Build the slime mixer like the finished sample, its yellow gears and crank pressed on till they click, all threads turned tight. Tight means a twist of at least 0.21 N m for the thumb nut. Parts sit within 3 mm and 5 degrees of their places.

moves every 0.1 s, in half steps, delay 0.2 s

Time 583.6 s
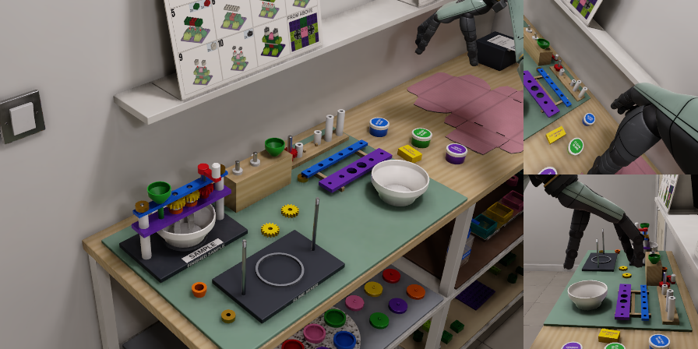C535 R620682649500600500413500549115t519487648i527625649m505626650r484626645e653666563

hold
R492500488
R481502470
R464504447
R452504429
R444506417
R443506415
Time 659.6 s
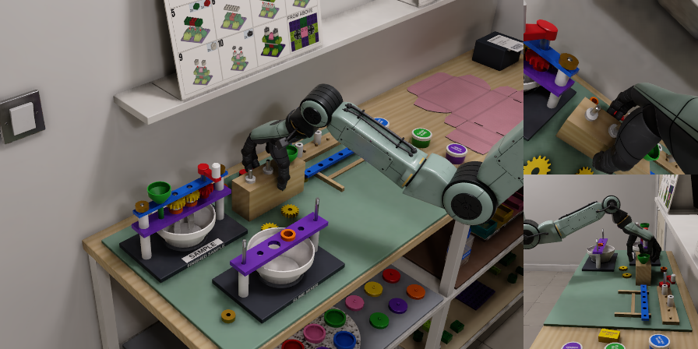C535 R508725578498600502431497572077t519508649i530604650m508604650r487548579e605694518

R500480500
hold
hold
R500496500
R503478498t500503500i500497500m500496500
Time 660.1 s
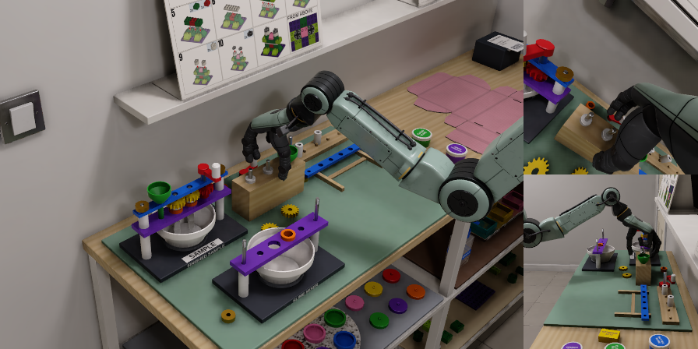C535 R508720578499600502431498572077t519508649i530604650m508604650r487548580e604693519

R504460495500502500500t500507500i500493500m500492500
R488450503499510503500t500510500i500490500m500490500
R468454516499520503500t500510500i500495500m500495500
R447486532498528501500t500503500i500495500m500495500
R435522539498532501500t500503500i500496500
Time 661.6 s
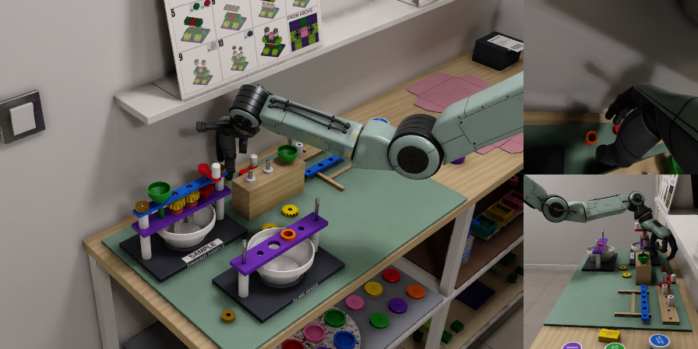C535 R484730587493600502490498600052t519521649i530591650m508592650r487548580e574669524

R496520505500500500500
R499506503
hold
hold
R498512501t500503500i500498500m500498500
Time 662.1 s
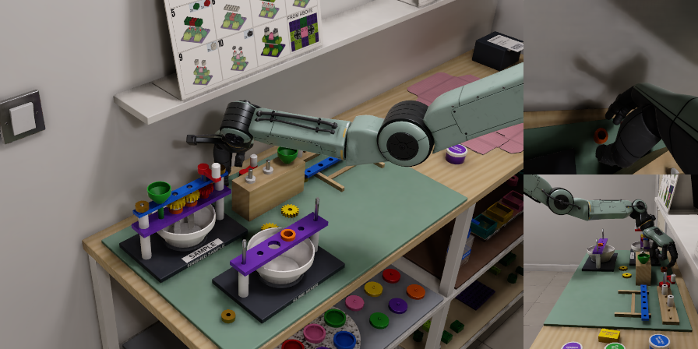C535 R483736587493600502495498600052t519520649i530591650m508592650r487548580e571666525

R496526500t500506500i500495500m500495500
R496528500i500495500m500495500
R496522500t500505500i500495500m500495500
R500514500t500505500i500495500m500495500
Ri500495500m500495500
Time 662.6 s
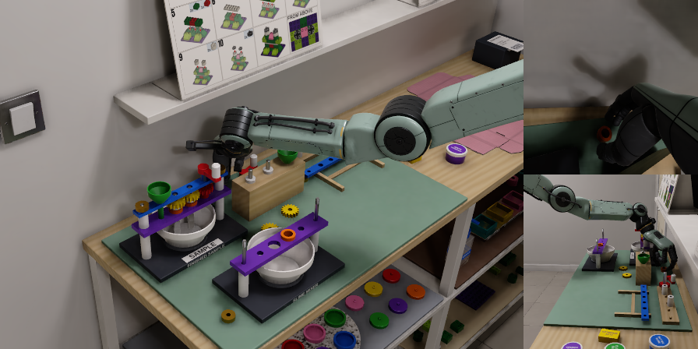C535 R482741587493600502495498600042t520526649i530587650m508587650r487548580e569662526

Rt500505500i500494500m500495500
Rt500505500i500494500m500495500
Rt500505500i500494500m500495500
Rt500505500i500494500m500495500
Rt500501500i500499500m500495500
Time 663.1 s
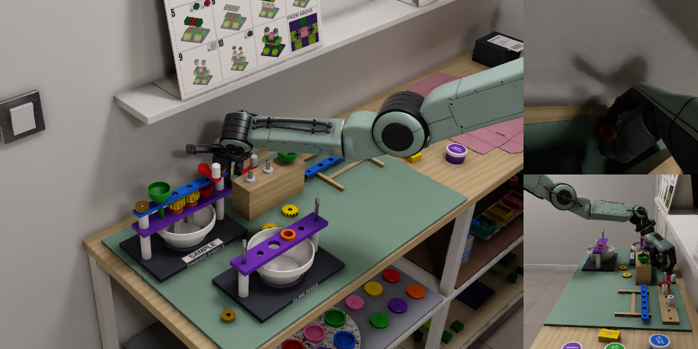C535 R482742587493600502495498600027t520533649i530578650m508579650r487548580e569661526

Rm500495500
Rt500503499i500497499m500499499
Rt500508498i500495499m500499499r500500499
Rt500511498i499494499m500499499r500500496
Rm500497499
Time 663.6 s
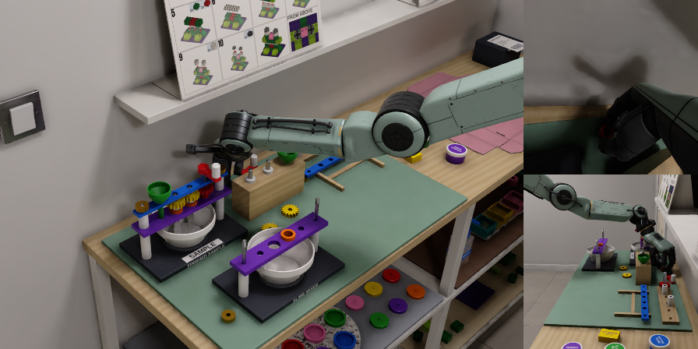C535 R482742587493600502495498600023t520533649i531576650m508575650r487548580e569661526

Rt501509498i499494498r500500496
R500494500r500500497
R500486500t502509498r500500497
R501464497503498501500r500500497
R500444493507496500500r500501497
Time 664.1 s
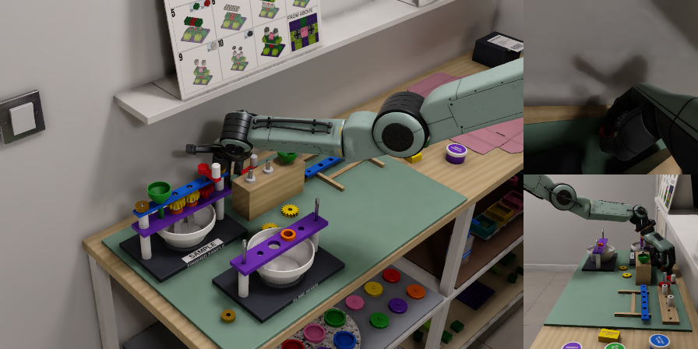C535 R482741587493600502495498600021t519535649i531575650m508575650r487549574e569663525

R505436482507494500500t502510497i499493498r500501497
R508436476507492500500t502511497m500496498r500501497
R512438471504492500500r500501497
R520442464503490501500
R526446455500488500500r500501498
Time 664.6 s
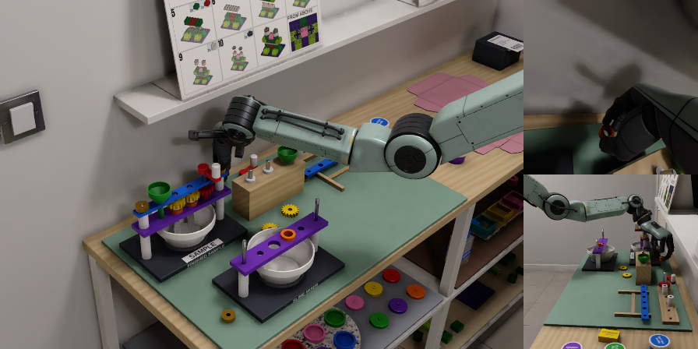C535 R483726584492599507490492599021t519535649i531575650m508574649r487550570e577674520

R531452445498488501500
R536456434496488500500
R541464426494486502500
R543470418492482503500
R543478411491478501500
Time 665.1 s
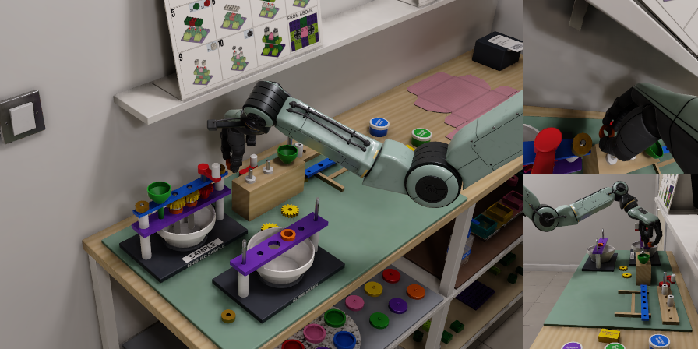C535 R491712569489599506479492598021t520535649i531575650m508574649r487551567e588685512

R540488406494474502500
R535500402496472500500
R531512400496470500500
R526516400496468500500
R526516400499468498500
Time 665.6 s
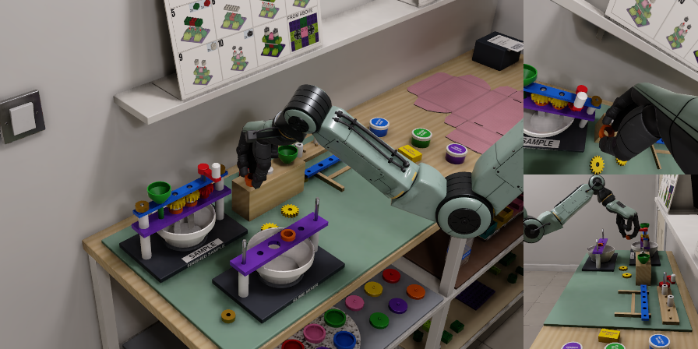C535 R502708544487599498458496591021t520535649i531575650m508574649r487551567e602695503

R529512401501470494500
R530506402502474492500
R527508416502478492500
R516520447501486494500
R507528477501494497500
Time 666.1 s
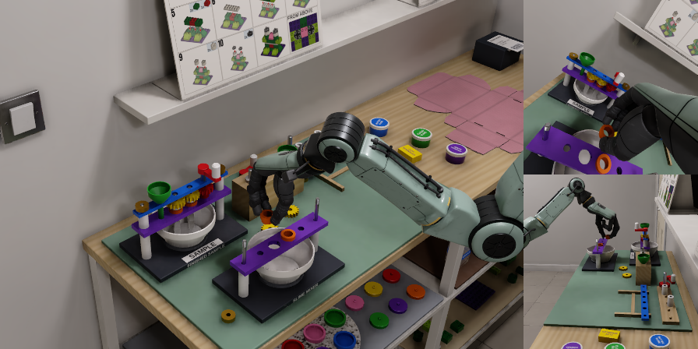C535 R510711517491599496435497576021t520535649i531575650m508574649r487551567e613700496

R501518494
hold
hold
R502502499504500502500
R502506499506500506500
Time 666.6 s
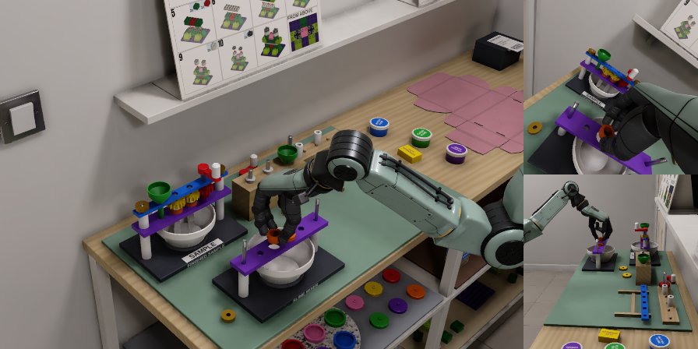C535 R512715513493600497432497573021t520535649i531575650m508574649r487551567e615701495

R503508498508500509500
R503506498508500509500
R503506498508500509500
R502506499507500507500
R500508500505500504500
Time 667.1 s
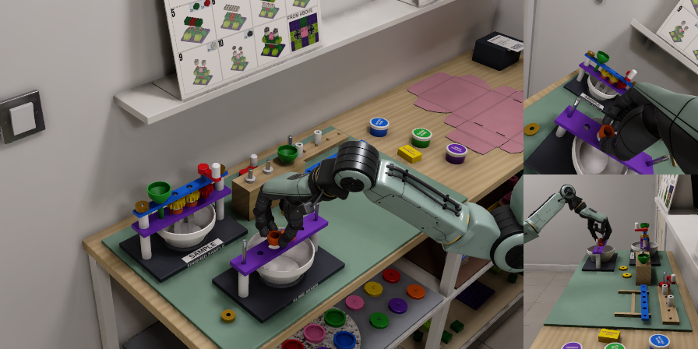C535 R512717512487599503432489573021t520535649i531575650m508574649r487551567e621702494

R500508500
R501506497
R502504496
R500502500494500494500
R498502504489500490500
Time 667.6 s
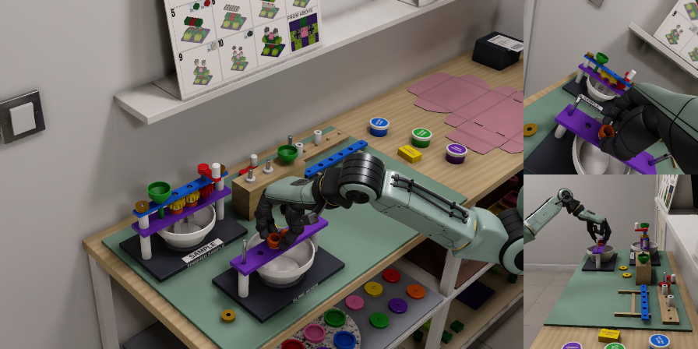C535 R512719512484598506433484572021t520535649i531575650m508574649r487551567e623703494

R494502506485500488500
R496504505487500487500
R498502504493500493500
hold
R500500500
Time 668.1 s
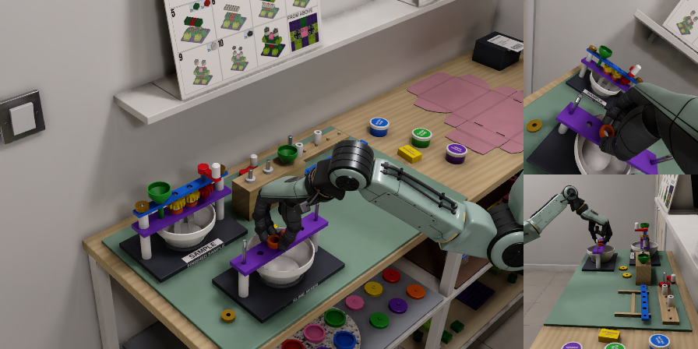C535 R512719513493600496432498573021t520535649i531575650m508574649r487551567e617701495

hold
hold
Rt501506499i499496499m500499500
Rt499500500i500499500m500500501
Rt500499500i500501500m500501500
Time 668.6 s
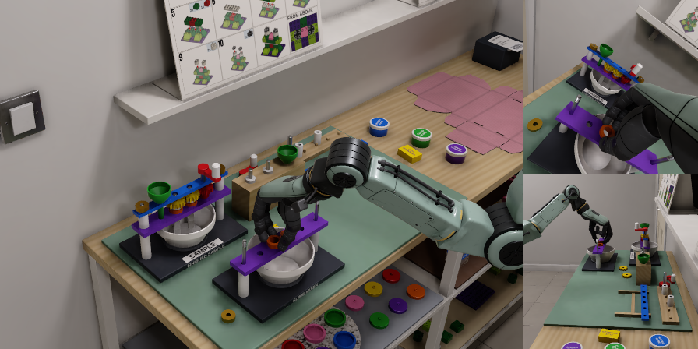C535 R512720513493600496432498573021t520535649i531575650m508574649r487551567e617701495

Ri500501500
Rt500500499i500501500m500502500
Rt500499500i500502500m500502500
Rt500495500i500505500m500506500r500500501
Rt500493500i500508499m500511500r500498506
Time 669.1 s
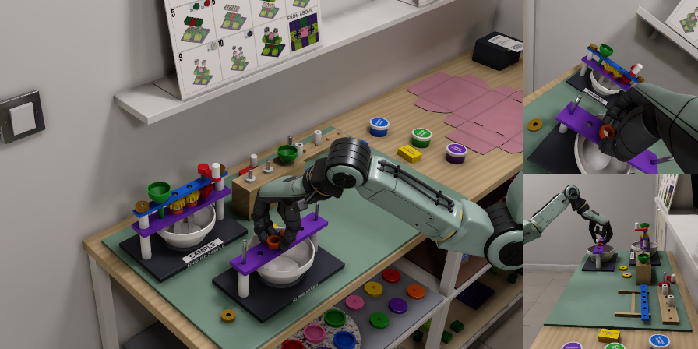C535 R512720513493600496432498573024t519533649i531577650m508575649r487551567e617701495

Rt500496500i500506500r500497508
Rm500504501r500498508
Rr500500506
Rr500500504
R500496500r500500503
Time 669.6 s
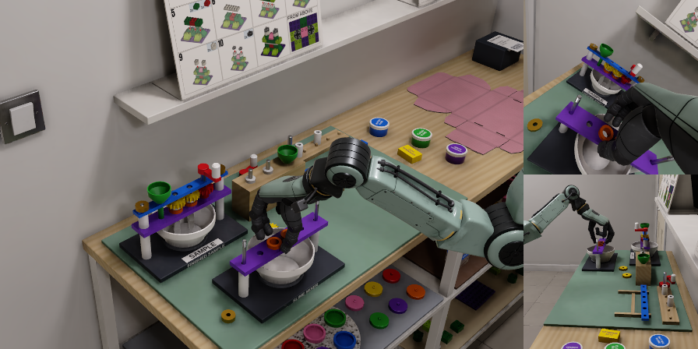C535 R512720513493600496432498573039t519527649i531585650m508586650r487548576e617701495

R500488500
R500480500
R500478500
R500482500
hold
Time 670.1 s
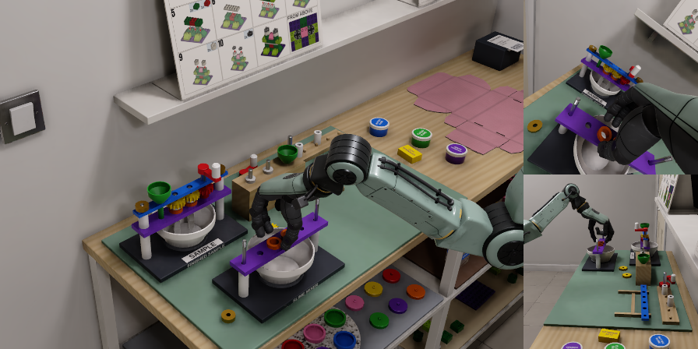C535 R512717513493600496432498573038t519527649i531585650m508585650r487548580e615701495

hold
hold
Rt500499500i499502500m500499499
Rt500491502i498512502m499489493
Rt500476502i495526502m498477475
Rt500466499i493532499m499470454
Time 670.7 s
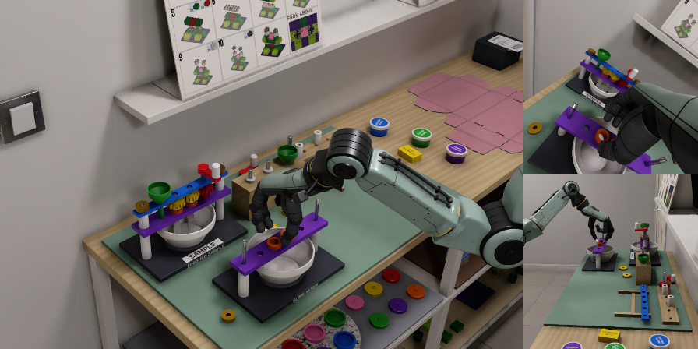C535 R512715513493600496432498573039t519527649i531586650m508584649r487548580e615700495

Rt500469497i493527496m501479455
Ri493515496m501492472
Rm501498489
Rm500500494
Rm500501494
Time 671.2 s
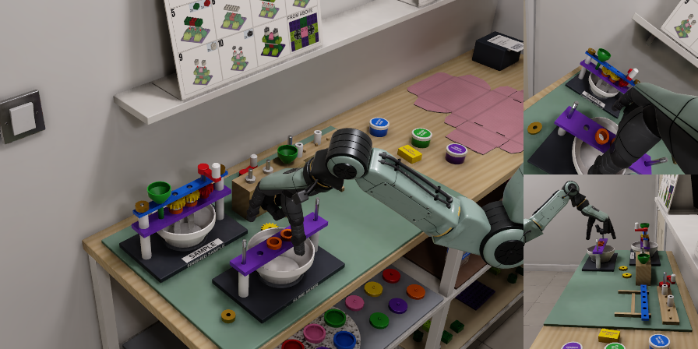C535 R512715513493600496432498573081t519488648i521625649m508552596r487548580e615700495

R502498511498502501500t501508501i500497501m500501496
R503496527498506501500t501512502i500493502
R501494539498508504500t500513501i500490502
R500492545498508504500t500511500i500490501
R502492544498510504500t500510500i500490500
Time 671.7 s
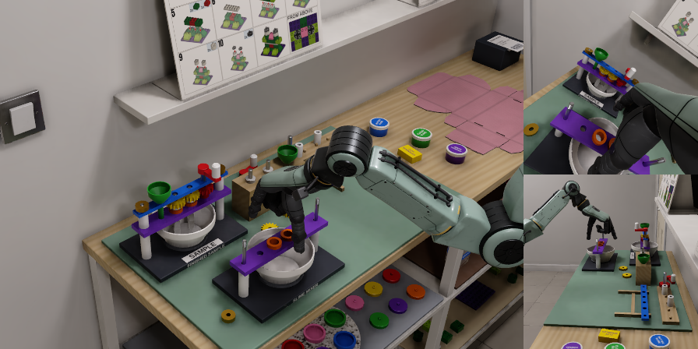C535 R512715516492600495434498575071t520496649i520620650m508553590r487548580e615700496

R502492544498510504500t500510500i500491500
R502494544499510506500t500510500i500491500
R502494544499510506500t500511500i500490500
R502494544498510504500t500510500i500491500
R502492544496510505500t500509500i500491500
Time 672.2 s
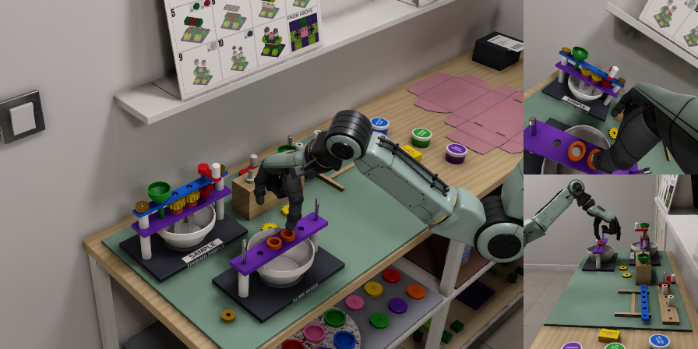C535 R512713529487599494441497581047t520512649i520604651m508553590r487548580e615700500

R500492545498510504500t500508500i500491500
R500492545498510504500t500509500i500490500
R502494544499510506500t500509500i500489500
R504494543499510506500t500503500i500493500
R504494543498510504500t500503500i500494500
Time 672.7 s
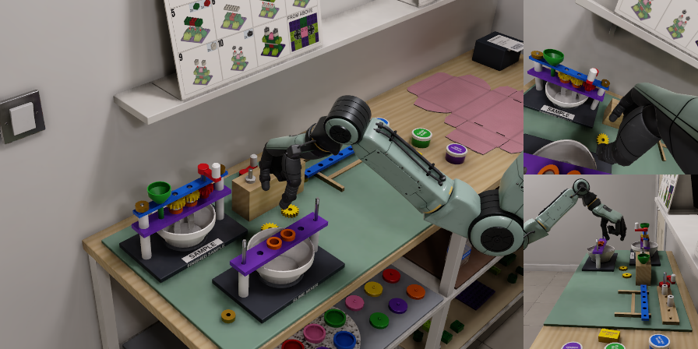C535 R512711541483598492449498586026t520526649i520589651m508552590r487548580e613700504

R502494544498510504500t500503499i500494499m500500499
R500494545498510504500t500501500i500498500m500501500
R502492544498510504500t500501500m500500501
R502492544498510504500i500501500m500500501
R502494544499510506500
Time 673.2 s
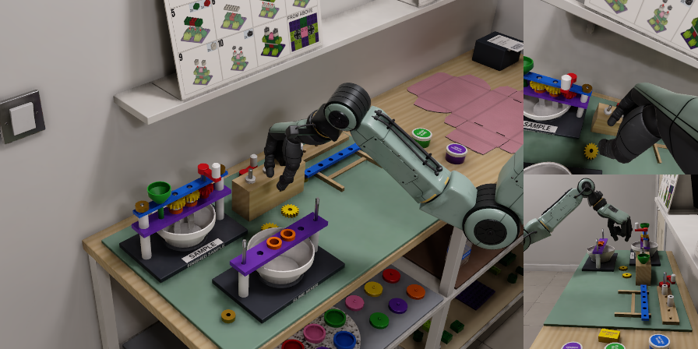C535 R512709553478597491457498590017t520531649i520581650m508553589r487548580e612698508

R502494544499510506500
R502492544498510504500
R502492544498508504500
R502494544498508504500
R502494544498510504500
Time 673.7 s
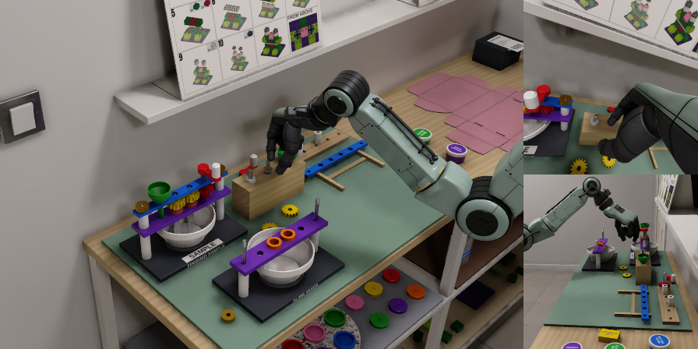C535 R513707565473596491466499594017t520531649i520581650m508552590r487548580e610697512

R501492542499510506500
R501496542499510506500
R503504541498510504500
R503514531498508504500
R501526516
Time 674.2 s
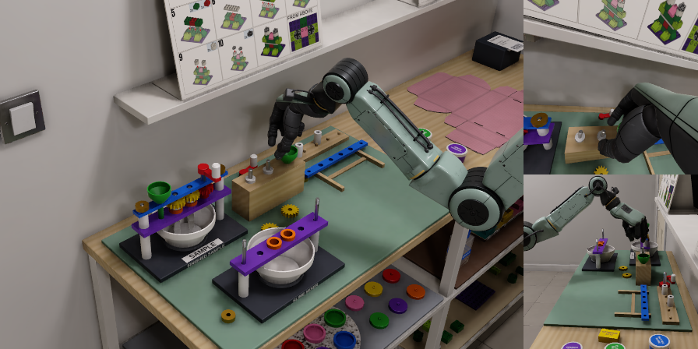C535 R513706577468594492474500597017t520531649i520581650m508552590r487548580e608695517

R500526504
hold
hold
R500500500
hold
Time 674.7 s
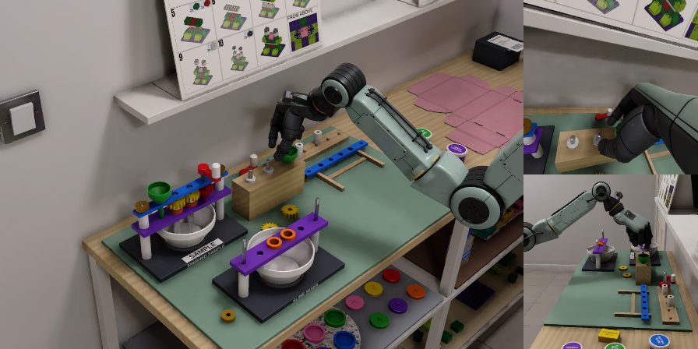C535 R513710580467594492477500597017t520531649i520581650m508552590r487548580e610696517

R498508501t499504500i500496500
R494518502500502500500t500506500i501494500
R489526502
R487532499t500505500i500494500
R489532498t500505500i500495500
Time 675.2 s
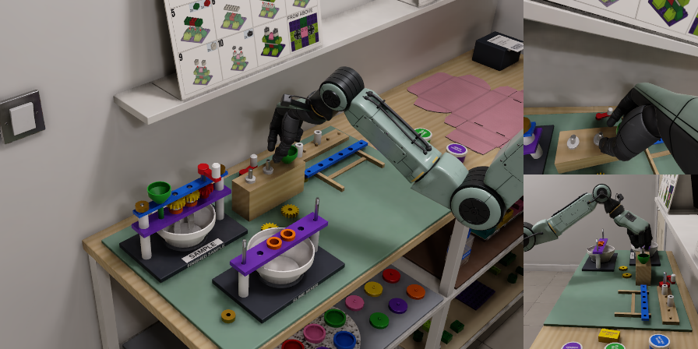C535 R512714581467594492478500597010t520536649i521576650m508552590r487548580e610696517

R492528498t500505500i501494500
R494516499t500505500i501494500
R496506498t500505500i501494500
R499500498t500505500i501494500
R500500500t500503499i500496499m500500499
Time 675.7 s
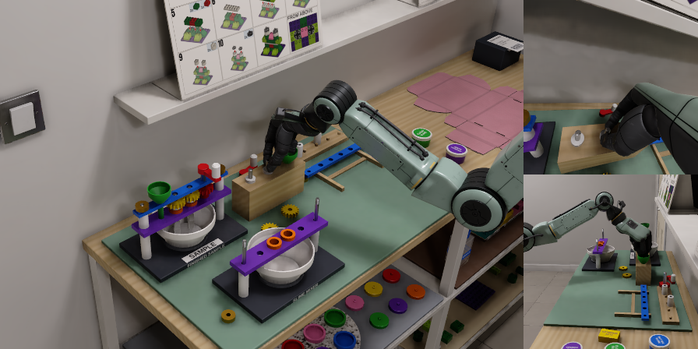C535 R510720580467594492478500597000t520542649i522569651m508552590r487548580e610696516

Rt501507497i501492496m500500497r500500498
Rt501512496i502487495m500499496r500500496
Rt501513495i502487495m500500496
Rm500500496r500500496
Rm500500496r500500497
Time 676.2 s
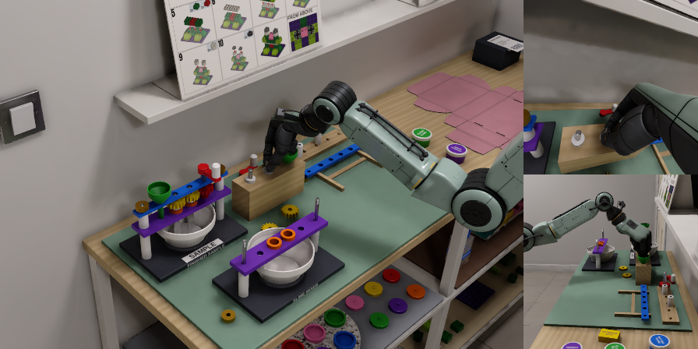C535 R510720580467594492478500597000t519544649i522567650m508552586r487548576e610696516

Rm500500496r500500497
Rt503512497m500500496r500501497
hold
Rm500500496r500501497
R500488500
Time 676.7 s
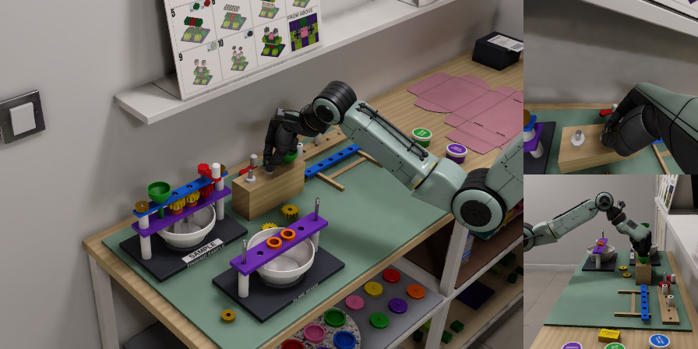C535 R510720580467594492478500597000t519544648i522567650m508553580r487549571e610696516

R500470500m500501497r500501497
R500450500
R500432500
R500424500m500501499r500502499
R500428500
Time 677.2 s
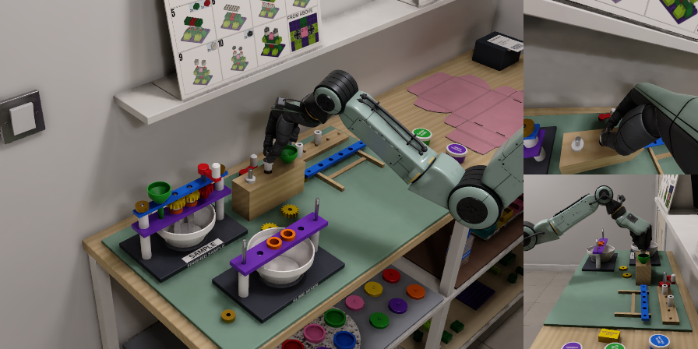C535 R510710580466594492478500597000t519544648i522567650m508554577r487550568e607695517

R502442489499498498500
R507454470500496500500
R511468443502492499500
R515480419502486499500
R514486403499482498500
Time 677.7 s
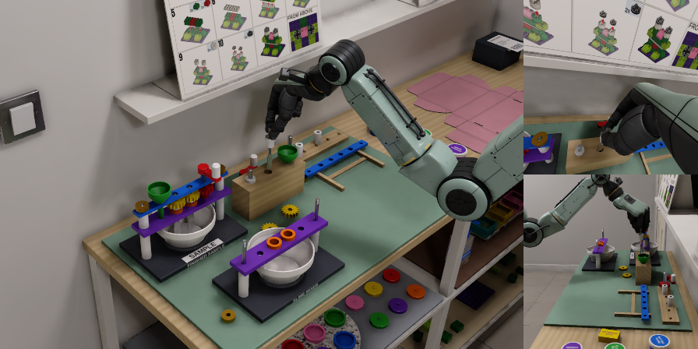C535 R511695574467594492475500597000t519544648i522567650m508554576r487552567e603693517

R515486398497482499500
R515486398497482499500
R515488400500482500500
R514488399500482500500
R515488398499482498500
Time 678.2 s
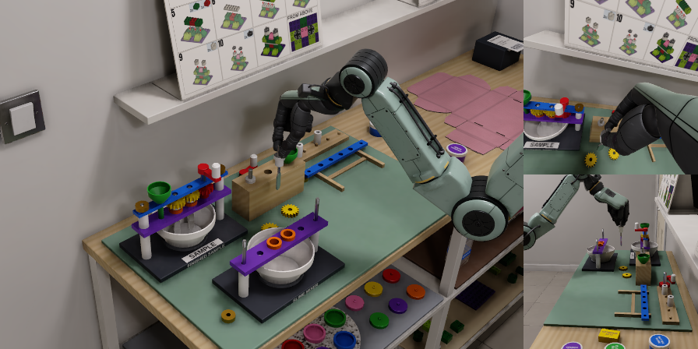C535 R515691546468594487459499591000t519544648i522567650m508554576r487552567e609697507

R515488400497484499500
R514492403497484499500
R509504425499486498500
R506524461499492498500
R503528486
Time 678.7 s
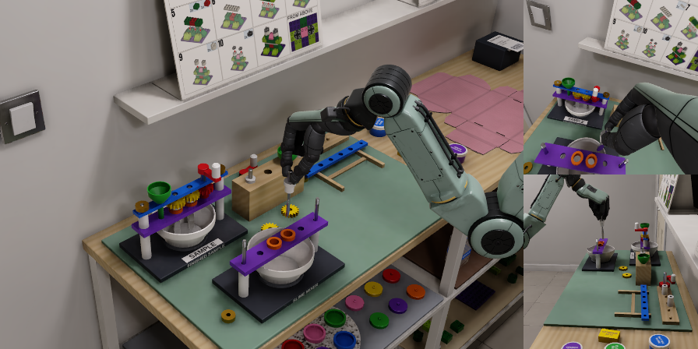C535 R519689521471594483447499585000t519544648i522567650m508554576r487552567e613700499

R501514497
Rt504513496i502488496
hold
hold
R499508503499500503500
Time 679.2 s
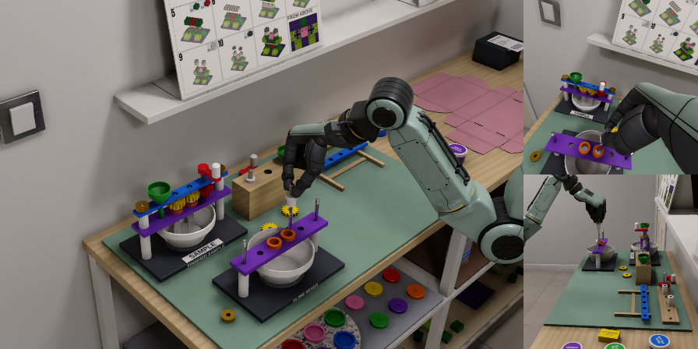C535 R520692519472594482446500584000t520544648i522567650m508554576r487552567e616701498

R498514504498500504500
R498516504
R498514501
R500514500
R500510500
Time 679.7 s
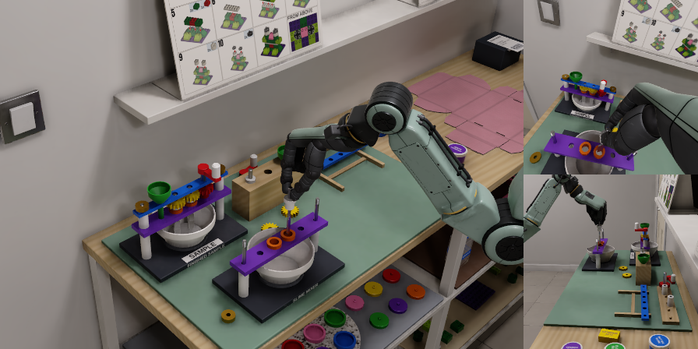C535 R519695519470593481446500584000t520544648i522567650m508554576r487552567e619702499

R500506500
hold
hold
hold
R500520500
R500542500
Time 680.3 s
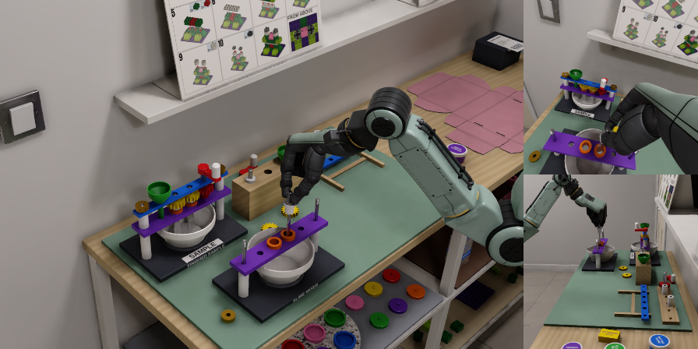C535 R519697519470593481446500584000t520544648i522567650m508554576r487552567e620702498

R502552499
R502552499
R500540500
R500528500
R501524502
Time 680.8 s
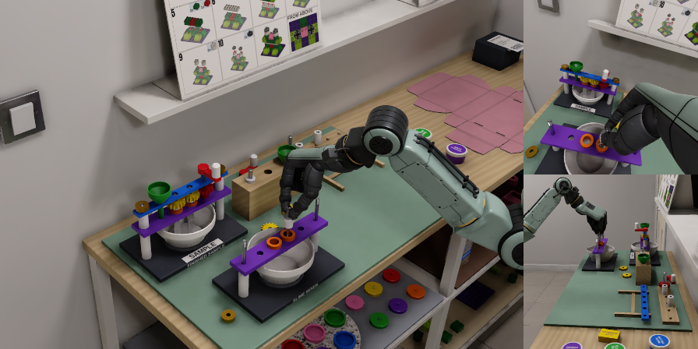C535 R519709519470594481446500584000t520544648i522567650m508554576r487552567e628704497

R501524502
R500518500
R500514500
R500510500
hold
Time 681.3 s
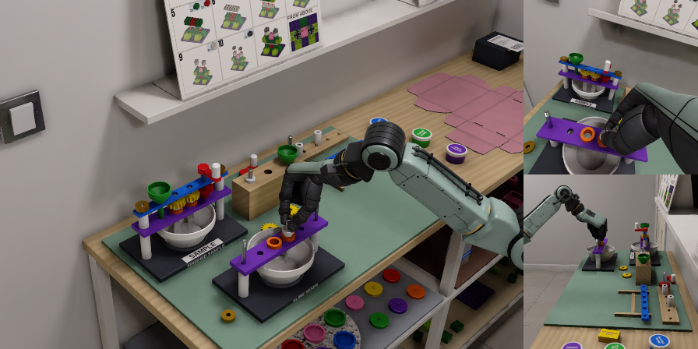C535 R519715519470593481446500584000t520544648i522567650m508554576r487552567e631704497

hold
Rt501506498i501494498
Rt499500500i500499500
Rt500499500i500501500
hold
Rt501499500i500501500
Ri500501500
Rt500495500i499505500m500500501r500500501
Rt500492500i499510499m500501504r500498505
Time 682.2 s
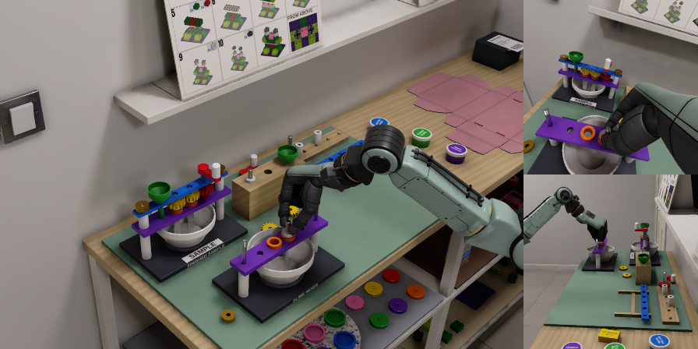C535 R519716519470593481446500584001t520542649i522570651m508554576r487552567e631704497

Rt499489500i498511500m500498508r500499506
R500498500t500493500i499508500m500498509r500499506
R500490500m500499507r500499506
R500478500m500500503r500498505
R500470500m500500503r500498505
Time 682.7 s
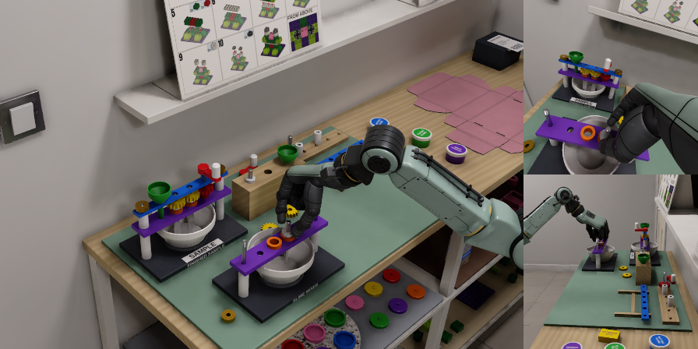C535 R519715519470593481446500584017t519531649i520581650m508553586r487550575e631704497

R498466501
R495466515500502500500m500500502
R490472533500506500500m500500502
R482482557500512500500
R475492580500516500500
